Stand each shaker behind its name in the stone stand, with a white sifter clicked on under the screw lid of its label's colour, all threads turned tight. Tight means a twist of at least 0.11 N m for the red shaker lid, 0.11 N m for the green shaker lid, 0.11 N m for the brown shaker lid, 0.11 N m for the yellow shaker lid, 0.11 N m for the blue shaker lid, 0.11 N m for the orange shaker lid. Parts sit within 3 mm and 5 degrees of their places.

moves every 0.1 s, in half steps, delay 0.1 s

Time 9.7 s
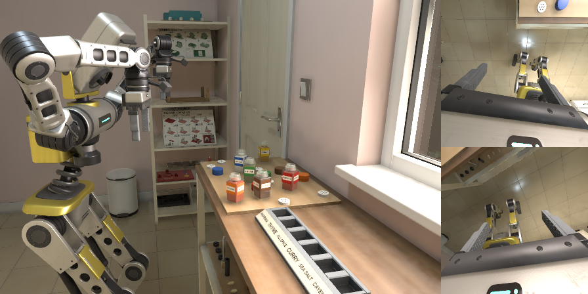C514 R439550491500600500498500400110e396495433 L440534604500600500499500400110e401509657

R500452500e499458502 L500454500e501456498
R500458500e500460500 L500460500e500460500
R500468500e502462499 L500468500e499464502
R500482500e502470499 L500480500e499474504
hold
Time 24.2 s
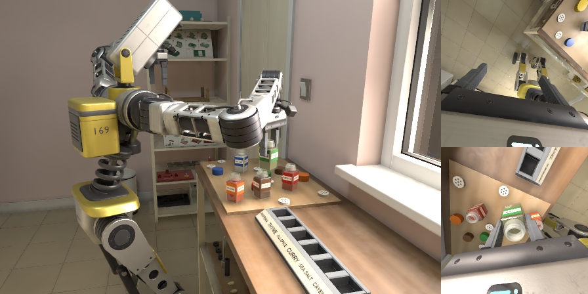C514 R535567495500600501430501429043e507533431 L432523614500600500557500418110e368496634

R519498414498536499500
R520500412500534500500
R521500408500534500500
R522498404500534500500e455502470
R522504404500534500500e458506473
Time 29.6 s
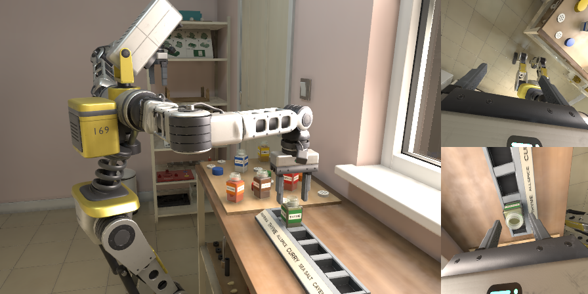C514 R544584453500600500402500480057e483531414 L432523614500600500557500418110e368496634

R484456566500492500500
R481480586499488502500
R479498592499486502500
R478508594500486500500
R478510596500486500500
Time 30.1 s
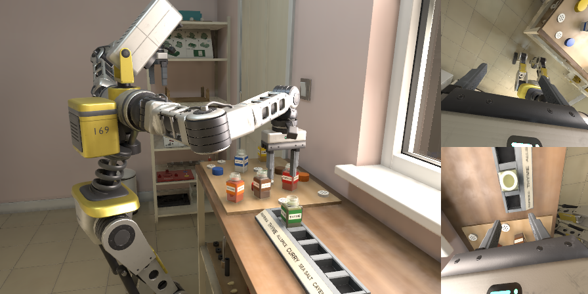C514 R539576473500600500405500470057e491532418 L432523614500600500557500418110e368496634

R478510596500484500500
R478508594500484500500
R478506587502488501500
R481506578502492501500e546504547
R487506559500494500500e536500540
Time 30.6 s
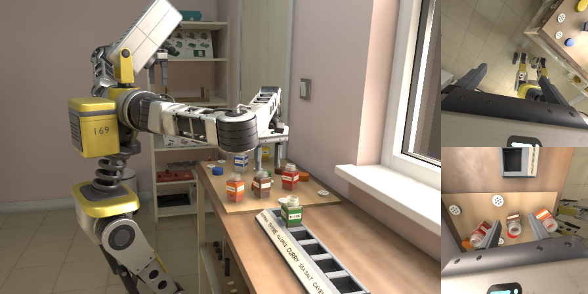C514 R533578498500600500409500458057e507535430 L432523614500600500557500418110e368496634

R490504541500496500500
R496502522
R500500508502498501500
R500500500
hold
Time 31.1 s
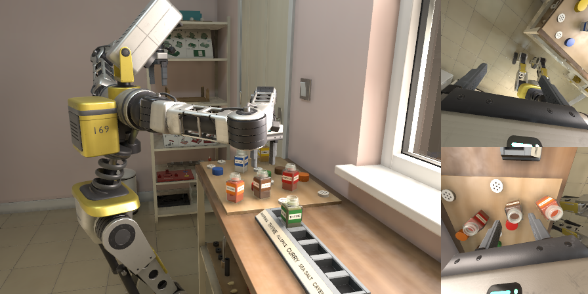C514 R532579506500600500411500455057e513535437 L432523614500600500557500418110e368496634

R500502500
R499522504
R498544506
R499554504
R499554502
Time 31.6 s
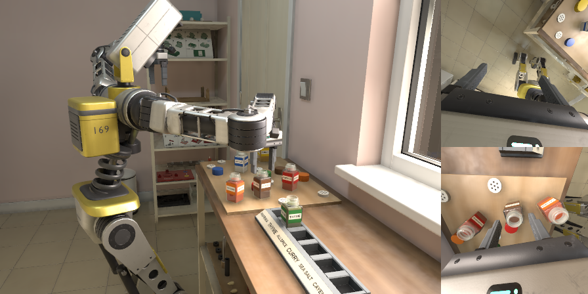C514 R531585507500600500411500455057e513536437 L432523614500600500557500418110e368496634

R500546500
R500534500
R500522500
R500514500
hold
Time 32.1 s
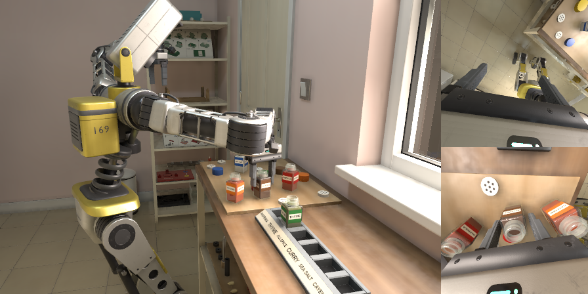C514 R531595507500600500411500455057e512539437 L432523614500600500557500418110e368496634

hold
hold
R500500500500500500460
R500500500500500500460
R500500500500500500460
R498500499500500500490
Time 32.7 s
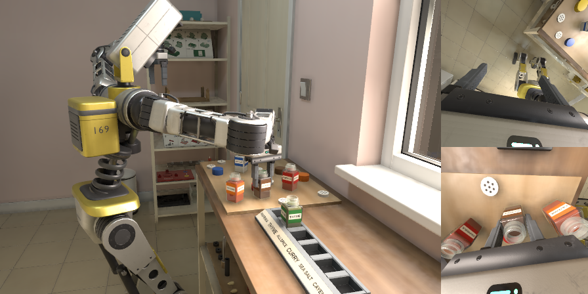C514 R531596507500600500411500455043e512539437 L432523614500600500557500418110e368496634

R500500500500500500490
R500500500500500500490
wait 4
R501478498
R502456492
R505440476500502500500
R511432457500504500500
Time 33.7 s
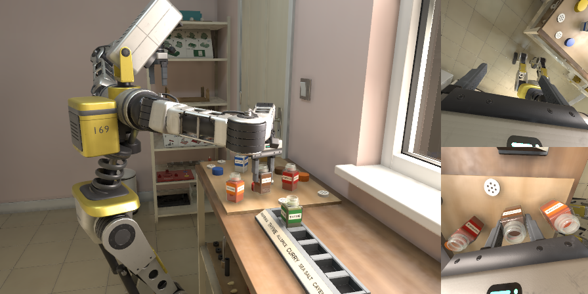C514 R532590506500600500411500455043e512538436 L432523614500600500557500418110e368496634

R515436436500506500500
R517446422500508500500
R519454416500510500500
R522460413498510499500
R522462411498510499500e455496464
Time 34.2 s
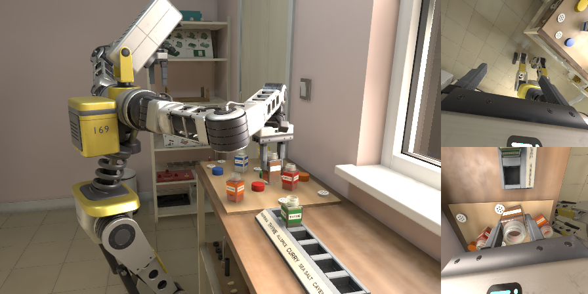C514 R536574486500600501408500462043e501533425 L432523614500600500557500418110e368496634

R520464410500510500500e457500469
R521466408500510500500e462500474
R521466408498510499500e466500480
R521470408498510499500e472500483
R523476409500510500500e473502486
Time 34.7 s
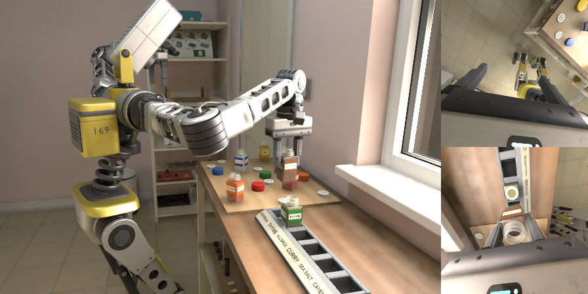C514 R542564460500600500404500471043e489532417 L432522614500600500557500418110e368496634

R522498411500510500500
R519524414498508499500
R516556434498506499500
R510580459498506499500
R504584480
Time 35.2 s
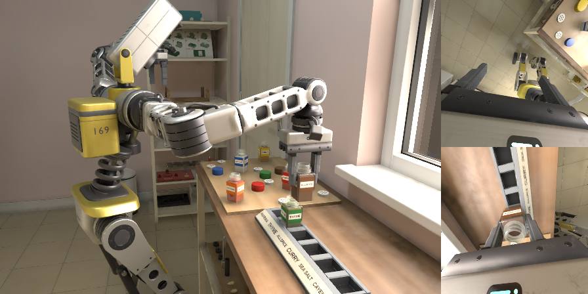C514 R547571438500600500402500479043e482532413 L432523614500600500557500418110e368496634

R500576492
R501558498e497508497
R499540502e500508500
R499520502
hold
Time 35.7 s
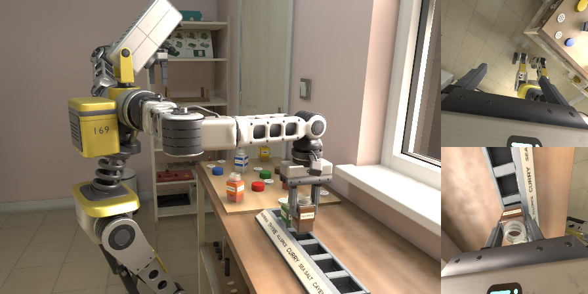C514 R547588437500600500402500479043e479532412 L432523614500600500557500418110e368496634

hold
hold
R501502502
R501506502
R499508502
R500508500
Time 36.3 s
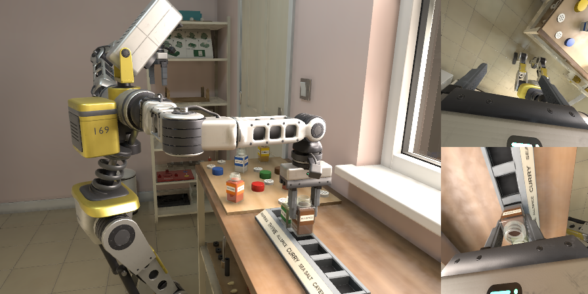C514 R547589437500600500402500479043e479532412 L432523614500600500557500418110e368496634

R500508500
R500510500
R500510500
R500510500
R500508500
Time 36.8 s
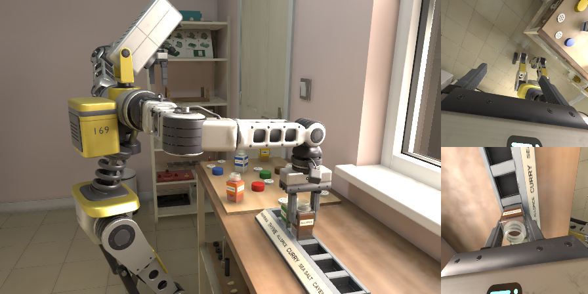C514 R547592437500600500402500479043e479532412 L432523614500600500557500418110e368496634

R500508500
R500510500
R500510500
R500508500
R500508500
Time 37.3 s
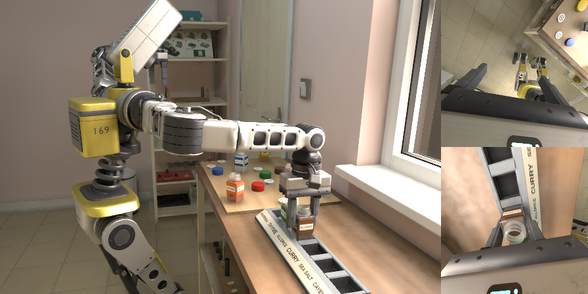C514 R547595437500600500402500479043e480532413 L432523614500600500557500418110e368496634

hold
R500502500
hold
hold
R500500500
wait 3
R500500500500500500514
hold
hold
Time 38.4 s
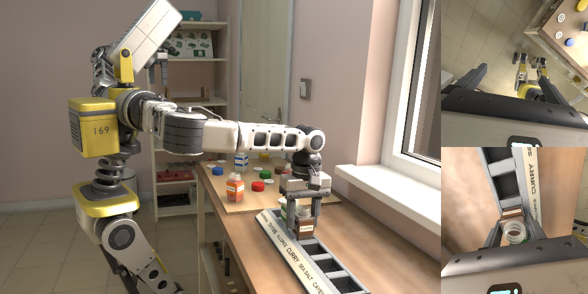C514 R547596437500600500402500479058e480532413 L432523614500600500557500418110e368496634

hold
R500492500
R500476500
R499454502
R499430504
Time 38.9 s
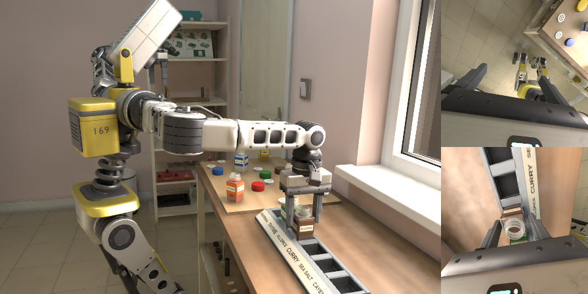C514 R547592437500600500402500479057e480532413 L432523614500600500557500418110e368496634

R501424517500498500500
R507438548500490500500
R511458576500484500500
R511480591499482502500
R511496597499478502500
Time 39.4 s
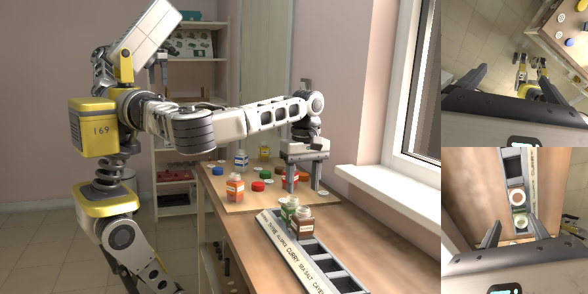C514 R549576449501600500404500471057e484531415 L432523614500600500557500418110e368496634

R513500598502476501500
R513500598502476501500
R511500597500476500500
R512500600500474500500
R512498600500474500500
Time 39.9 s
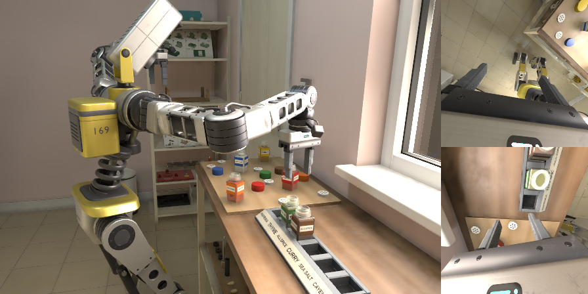C514 R552576477500600500413500450057e501533425 L432523614500600500557500418110e368496634

R511498597500476500500e556502558
R511500597502476499500e553498562
R513500598502476499500e550500569
R513500598500478500500e549500575
R511498595500480500500
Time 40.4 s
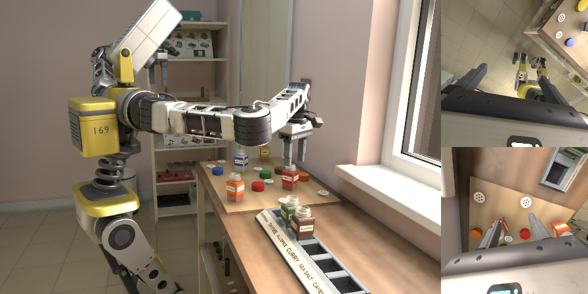C514 R556576504500600500428500431057e516534442 L432523614500600500557500418110e368496634

R510500586501484498500
R507508569501488498500
R505518541
R503522518500498500500
hold
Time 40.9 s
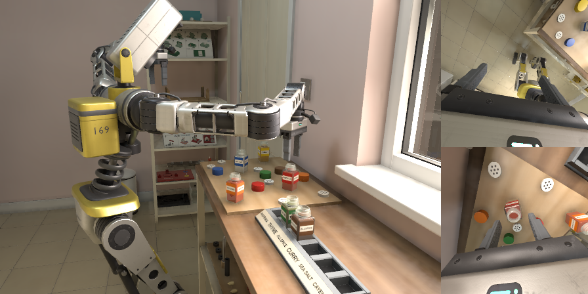C514 R558578522500600499436500423057e524535459 L432523614500600500557500418110e368496634

R499504502
R500500500
hold
hold
R500524500
R498546501502498501500
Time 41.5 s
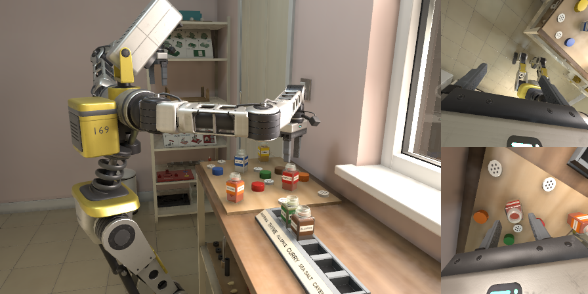C514 R558579523500600500436500423057e524535460 L432523614500600500557500418110e368496634

R498556501
R500554500500500500500
R500546500
R500534500
R500520500
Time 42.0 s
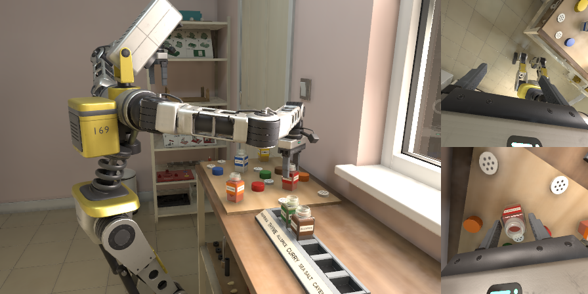C514 R558593523500600500437500423057e524540459 L432523614500600500557500418110e368496634

R500510500
hold
R500502500
hold
hold
R500500500500500500460
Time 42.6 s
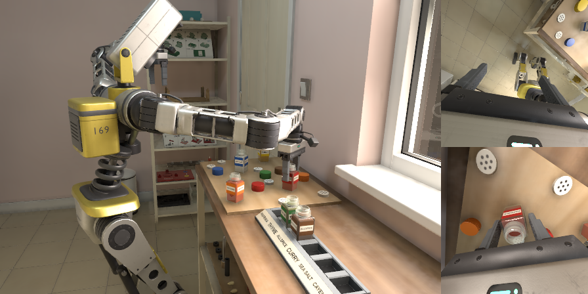C514 R558596523500600500437500423057e524541459 L432523614500600500557500418110e368496634

R500500500500500500460
R500500500500500500460
R500500500500500500490
R500500500500500500490
R500500500500500500490
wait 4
R497480495
R494460484500504500500
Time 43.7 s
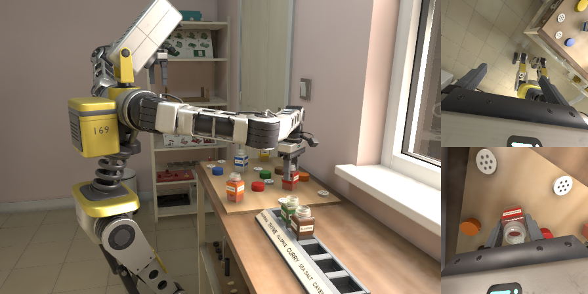C514 R558596523500600500437500423043e524541459 L432523614500600500557500418110e368496634

R488454457500516500500
R479462431500526500500
R474476413500532500500
R472486406500534500500
R470494404499534502500
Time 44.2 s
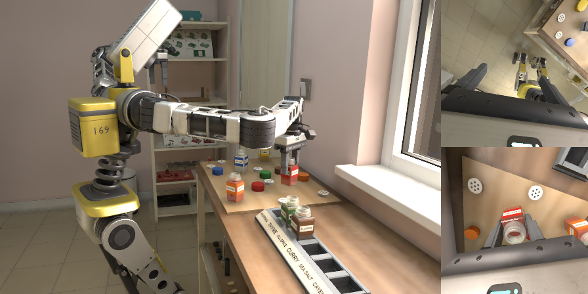C514 R553586509501600500424501435043e518537445 L432523614500600500557500418110e368496634

R468496403499534502500
R470498404500534500500
R470500404500534500500
R472504412499532502500
R477506424499528502500
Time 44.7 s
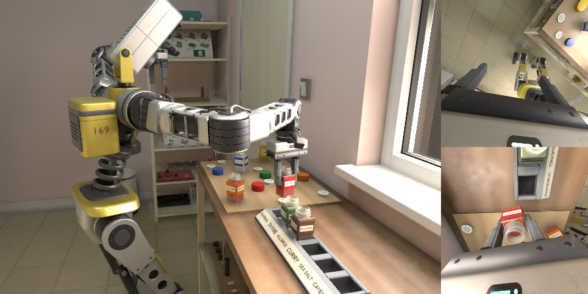C514 R545586481501600500407501464043e500534424 L432523614500600500557500418110e368496634

R484510443499520502500
R490514464500512500500
R494510484
R497502495498500499500
hold
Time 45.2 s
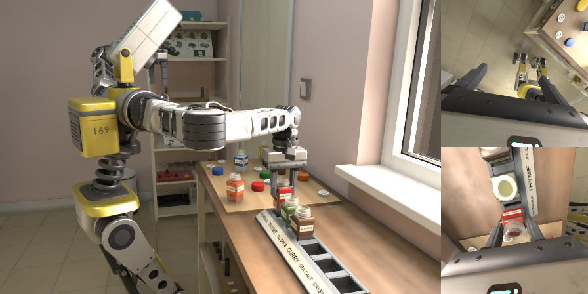C514 R541588468500600501402500480043e489531417 L432523614500600500557500418110e368496634

hold
hold
R502502501
R502506501
R500508500
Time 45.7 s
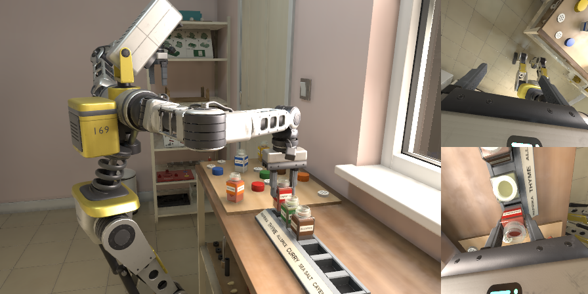C514 R541589468500600500402500479043e489531417 L432523614500600500557500418110e368496634

R500508500e501506498
R500508500e500508500
R500508500
R500510500
R500510500
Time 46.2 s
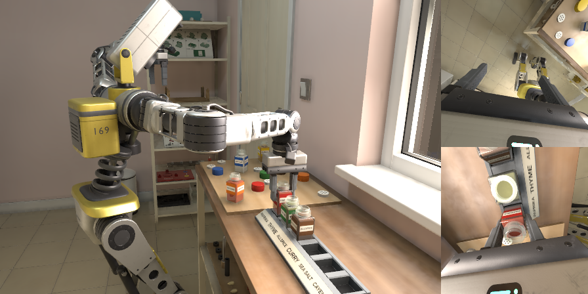C514 R541591468500600500402500479043e490532417 L432523614500600500557500418110e368496634

R500510500
R500510500
R500510500
R500508500
R500508500
